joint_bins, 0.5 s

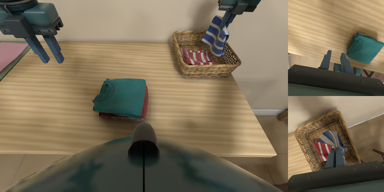R joints 99 34 -87 54 -97 86 -152, 656 -318 176, 28 -5 -96, -16 -99 1, 3. L joints 103 55 -81 110 -76 107 -123, 408 245 203, -1 2 -100, 1 -100 -2, 29. Torso joints 303. Base. Head 0 52. Camera 105 0 424, 62 0 -79, 0 -100 0

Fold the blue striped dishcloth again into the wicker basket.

128 128 128 128 128 128 128 0 128 128 128 128 128 128 128 66 128 128 128 128 128 128
